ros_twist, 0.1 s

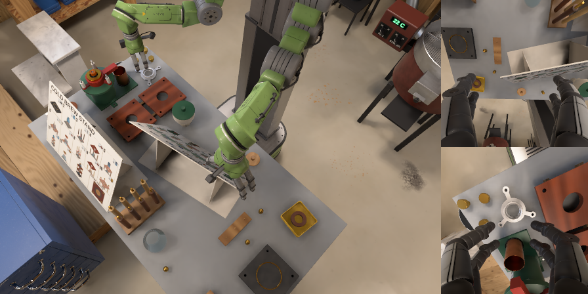R 354 -352 107, 0 0 -100, 38 93 0, 60, tips 19 -40 147, 18 36 147, -18 35 147, -18 -36 147. L 502 331 313, 0 0 -100, 0 -100 0, 126, tips 18 74 147, 18 -74 147, -18 -74 147, -18 74 147. Base. Camera 764 528 1188, -32 -29 -90, -71 70 3

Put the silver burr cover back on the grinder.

right_twist: {linear: {x: -0.070, y: 0.012, z: -0.103}, angular: {x: 0.01, y: 0.01, z: -0.41}}
right_gripper: {position: 0.055}
right_thumb: {thumb_x: 0.002, thumb_y: 0.014, thumb_z: -0.005}
right_index: {index_x: 0.000, index_y: 0.012, index_z: 0.000}
right_middle: {middle_x: 0.000, middle_y: 0.013, middle_z: 0.000}
right_ring: {ring_x: 0.000, ring_y: -0.012, ring_z: 0.000}
left_twist: {linear: {x: 0.000, y: 0.000, z: 0.000}, angular: {x: 0.00, y: 0.00, z: 0.00}}
left_gripper: {position: 0.126}
left_thumb: {thumb_x: 0.000, thumb_y: 0.000, thumb_z: 0.000}
left_index: {index_x: 0.000, index_y: 0.000, index_z: 0.000}
left_middle: {middle_x: 0.000, middle_y: 0.000, middle_z: 0.000}
left_ring: {ring_x: 0.000, ring_y: 0.000, ring_z: 0.000}
cmd_vel: {linear: {x: 0.000, y: 0.000}, angular: {z: 0.00}}
